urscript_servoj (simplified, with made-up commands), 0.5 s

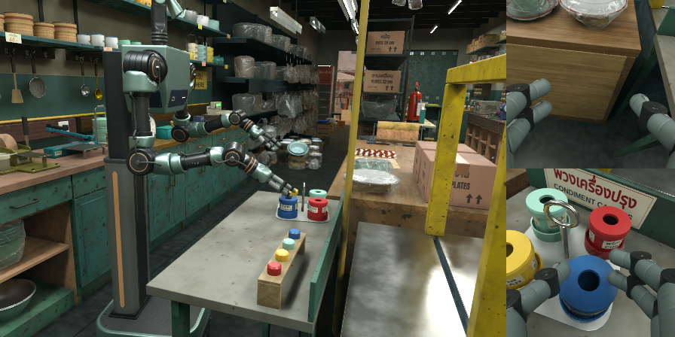R joints -3 6 106 18 -47 67, 587 -225 95, 81 17 -56, 30 -94 15, 36, tips 0 -28 146, 12 25 147, -12 24 147. L joints -14 23 128 17 -56 98, 514 270 166, 81 -12 -57, -14 -99 0, 76, tips 0 47 145, 12 -46 147, -12 -46 147. Torso joints 778. Base. Camera 589 -1471 461, -10 97 -23, 99 11 3
right: servoj([-0.0596, 0.1052, 1.8493, 0.3059, -0.8266, 1.1611])
right: rq_move(183)
right: set_thumb([0.000, -0.028, 0.146])
right: set_index([0.012, 0.025, 0.147])
right: set_middle([-0.012, 0.024, 0.147])
left: servoj([-0.2503, 0.4044, 2.2360, 0.3025, -0.9805, 1.7058])
left: rq_move(102)
left: set_thumb([0.000, 0.047, 0.145])
left: set_index([0.012, -0.046, 0.147])
left: set_middle([-0.012, -0.046, 0.147])
set_torso([0.778])
set_base([0.000, 0.000, 0.0000])

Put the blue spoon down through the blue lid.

right: servoj([-0.0835, 0.2140, 1.9443, 0.2418, -0.8769, 1.3595])
right: rq_move(90)
right: set_thumb([0.000, -0.050, 0.146])
right: set_index([0.012, 0.049, 0.147])
right: set_middle([-0.012, 0.049, 0.147])
left: servoj([-0.2495, 0.4003, 2.2345, 0.3013, -0.9808, 1.7020])
left: rq_move(101)
set_base([0.000, 0.000, 0.0006])
